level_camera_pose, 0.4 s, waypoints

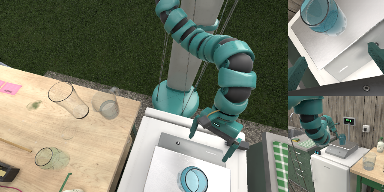R 191 514 105, -17 86 -48, -70 24 68, 110. Camera 743, -4 86 51, 100 5 0
R548628276483586452430524568110

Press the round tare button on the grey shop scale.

R541635287486586451457539582110
